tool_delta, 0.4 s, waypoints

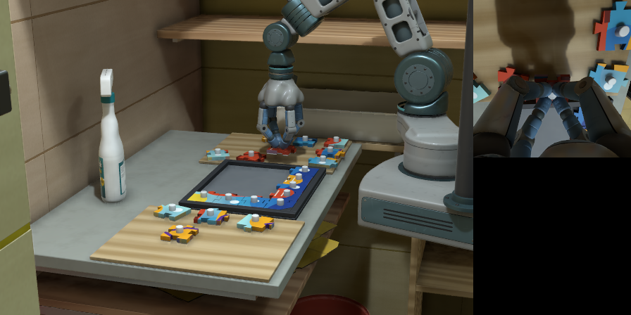R 101 550 1876, 0 100 0, 40 0 -91, 9, tips 0 -14 156, 14 0 157, 0 15 156, -14 0 157. Base. Camera 614, 0 30 95, 100 2 0

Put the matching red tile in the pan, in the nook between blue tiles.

R472538486499501562491t500504498i489500494m500490495r510500495 B500500500
